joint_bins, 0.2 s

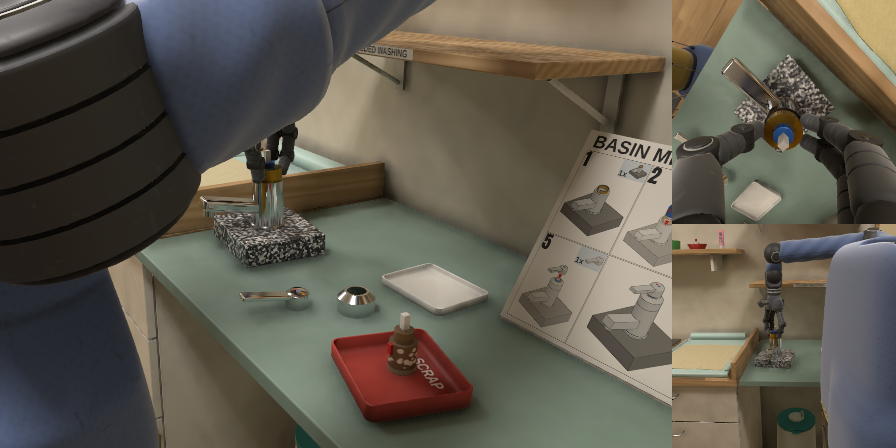R joints 109 -6 -95 91 -82 19 161, 629 291 152, -1 0 -100, 89 45 0, 45, tips 0 -36 176, 15 30 177, -15 32 177. Torso joints 643. Camera -50 -581 439, 66 67 -34, 72 -69 3

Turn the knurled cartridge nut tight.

128 128 128 128 128 128 128 82 128 127 128 128 129 128 128 129 128 128
